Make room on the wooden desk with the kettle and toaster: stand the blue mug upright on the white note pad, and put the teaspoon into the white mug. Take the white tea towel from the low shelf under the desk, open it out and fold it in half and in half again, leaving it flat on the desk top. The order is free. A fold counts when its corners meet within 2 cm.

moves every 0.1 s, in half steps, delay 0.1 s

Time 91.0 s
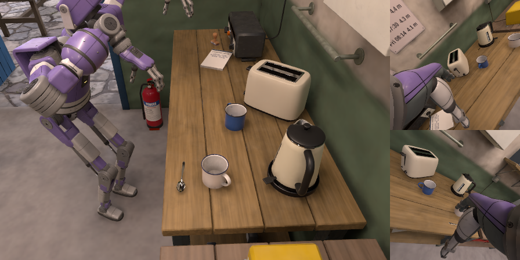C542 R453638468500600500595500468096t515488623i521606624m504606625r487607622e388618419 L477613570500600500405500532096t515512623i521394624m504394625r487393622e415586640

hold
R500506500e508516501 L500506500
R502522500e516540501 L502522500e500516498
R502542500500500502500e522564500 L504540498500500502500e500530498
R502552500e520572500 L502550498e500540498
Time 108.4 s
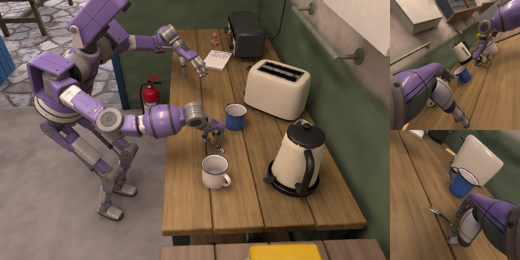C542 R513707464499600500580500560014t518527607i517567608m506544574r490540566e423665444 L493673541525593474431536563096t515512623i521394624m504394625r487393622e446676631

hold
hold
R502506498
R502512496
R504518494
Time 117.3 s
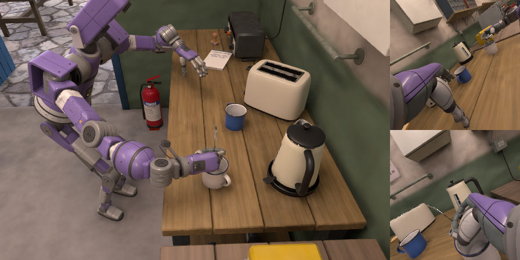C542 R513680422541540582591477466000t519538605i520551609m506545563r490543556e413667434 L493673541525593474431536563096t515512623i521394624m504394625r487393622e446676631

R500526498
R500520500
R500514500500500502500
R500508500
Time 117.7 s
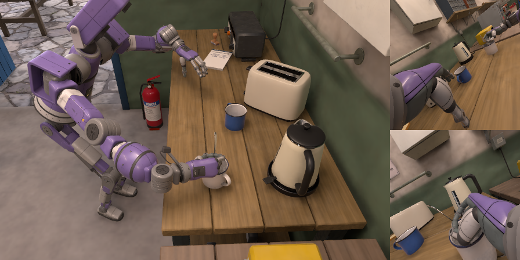C542 R513685421541540582591478466000t519538605i520551609m506545563r490543556e415666435 L493673541525593474431536563096t515512623i521394624m504394625r487393622e446676631

Ri502491493
hold
hold
Rt500502500i501496497
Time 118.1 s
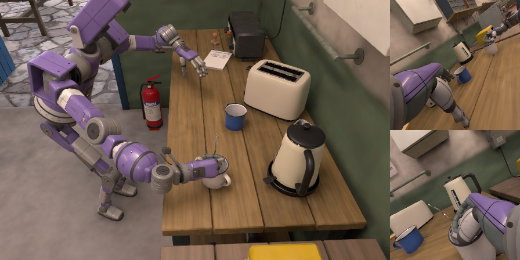C542 R513685421540540582591478466000t519538605i519551609m507545563r490543556e416666436 L493673541525593474431536563096t515512623i521394624m504394625r487393622e446676631

Rt500501500i501500500
Rt500499500i500501500
Rt500498500i500502500
Rt500497501i499502500
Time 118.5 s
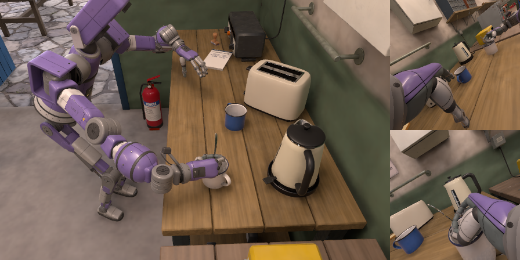C542 R513685421540540582591478466000t519537606i519553609m507545563r490543556e416666436 L493673541525593474431536563096t515512623i521394624m504394625r487393622e446676631

Rt500496501i499503500
Rt499491500i498511499m500499504r500499503
Rt499492500i499512499m500500505r500499505
Rt499494501m500500506r500499505
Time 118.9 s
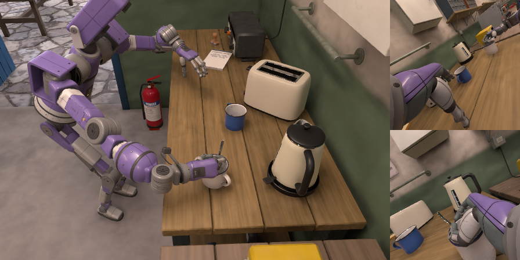C542 R513685421540540582591478466006t519531606i518559608m507544565r490542558e416666436 L493673541525593474431536563096t515512623i521394624m504394625r487393622e446676631

Rt499499501m500500506r500499505
Rm500500505r500499505
Rm500499505r500499504
hold
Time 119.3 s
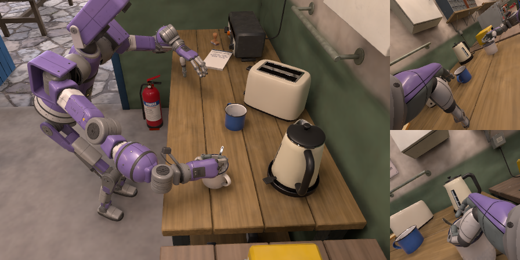C542 R513685421540540582591478466012t518528607i518566608m507544572r490541565e416666436 L493673541525593474431536563096t515512623i521394624m504394625r487393622e446676631

hold
Lt500501500i500498500
Lt500507497i500492496m500495498r500498499
Lt498514492i500483490m500489493r500491495
Lt500520488i500479485m500480487r500487492
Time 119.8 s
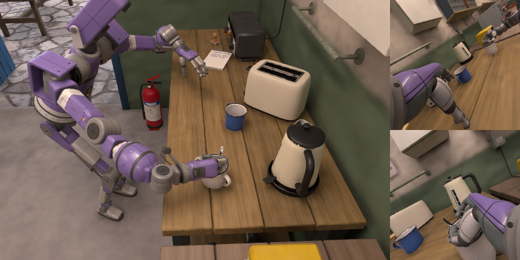C542 R513685421540540582591478466012t518528607i518566608m507543574r490540566e416666436 L493673541525593474431536563096t515518621i521389622m504389623r487391620e446676631

Lt501518487i500482487m500481486r500480485
Lt500511490i500490490
Lt500505494i500495494m500494494r500491492
Lr500495496
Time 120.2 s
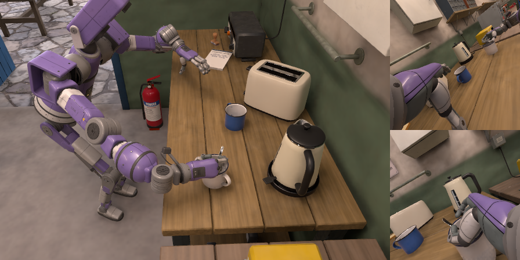C542 R513685421540540582591478466012t518528607i518566608m507543574r490540566e416666436 L493673541525593474431536563096t515535608i521372609m504371610r487372607e446676631

hold
R500496498 L502500496t500494505i500507506m500506505r500505505
R498490496 L509500491502498502500t500488509i500512510m500512510r500512510
R497478492 L520500482504496504500t500488509r500512510
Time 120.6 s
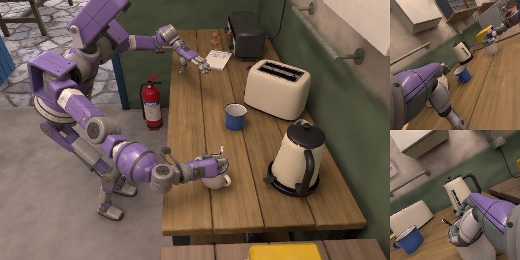C542 R513684421540540582591478466012t518528607i518566608m507543574r490540566e416666436 L494673541525593474431536563096t515534609i521374610m504373611r487372607e446676631

R493466487 L528500470504494506500t500491507i500505504r500506504
R483452485 L535500459506492506500t500495504i500505504m500505504r500505503
R467450485 L540500457506492506500t500499502i500504502m500501501
R447450488e422534450 L540500455505492508500t500507495i500503502m500502501r500502501
